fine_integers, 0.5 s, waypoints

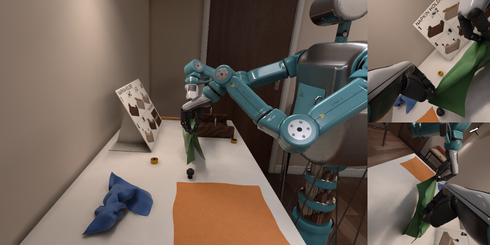R 570 -88 159, 0 0 -100, 11 99 0, 0, tips 13 34 124, 19 46 124, 4 46 124. L 578 98 159, 0 0 -100, -100 8 0, 0, tips 14 -37 125, 19 -51 126, 3 -48 125. Base. Camera 605 895 436, 0 -95 -30, -100 -2 4
57007,-8842,15879,-1657,-31352,-27,0,1325,3352,12402,1919,4551,12381,375,4561,12448,57801,9759,15937,21338,-23056,-36,0,1391,-3729,12464,1853,-5098,12561,327,-4789,12463,0,0,0

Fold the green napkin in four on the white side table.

58855,-8937,16737,-1656,-31352,-24,0,1639,5097,11851,1910,3568,12007,438,4181,12251,59097,9559,16535,21338,-23054,-38,0,1691,-5669,11753,1935,-3715,11984,415,-4374,12256,-4,2,0
